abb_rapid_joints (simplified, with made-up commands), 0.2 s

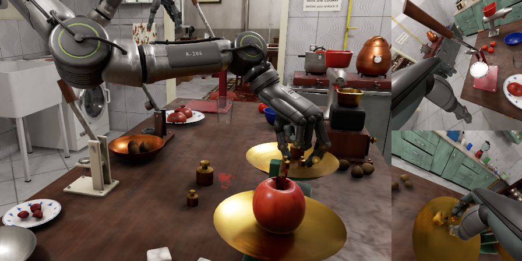R joints 24 37 66 3 -68 58, 681 -673 117, 5 -4 -100, 50 -86 6, 33, tips 18 30 148, 28 81 149, 7 81 149, -12 48 74, -26 47 68. L joints 42 18 103 15 -105 14, 729 265 367, 0 0 -100, -100 0 0, 114, tips 18 13 147, 25 -124 148, 5 -124 149, -15 -125 145, -33 -123 122. Torso joints 932. Camera 191 -1195 403, 40 86 -32, 90 -43 -1
T_ROB_R: MoveAbsJ [23.9,37.4,65.5,2.6,-68.1,58.3], v10, fine, tool0;
T_ROB_R: g_MoveTo 33.2;
T_ROB_R: Set_thumb [17.7,30.2,148.4];
T_ROB_R: Set_index [28.1,81.0,149.5];
T_ROB_R: Set_middle [7.3,81.4,149.2];
T_ROB_R: Set_ring [-11.6,48.0,73.5];
T_ROB_R: Set_little [-25.9,47.0,67.8];
T_ROB_L: MoveAbsJ [41.6,17.7,102.6,14.6,-105.3,14.5], v10, fine, tool0;
T_ROB_L: g_MoveTo 114.2;
T_ROB_L: Set_thumb [17.9,12.6,147.0];
T_ROB_L: Set_index [25.1,-124.1,148.4];
T_ROB_L: Set_middle [4.8,-124.5,149.1];
T_ROB_L: Set_ring [-14.9,-125.3,144.7];
T_ROB_L: Set_little [-33.4,-123.0,122.4];
Set_torso [932.0];

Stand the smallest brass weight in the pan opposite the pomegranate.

T_ROB_R: MoveAbsJ [23.9,37.9,66.7,3.1,-69.3,58.1], v30, fine, tool0;
T_ROB_R: g_MoveTo 30.6;
T_ROB_R: Set_thumb [17.6,31.1,147.9];
T_ROB_R: Set_index [28.0,80.5,149.5];
T_ROB_R: Set_middle [7.3,80.1,149.1];
T_ROB_R: Set_ring [-11.6,48.1,75.6];
T_ROB_R: Set_little [-25.6,46.6,69.9];
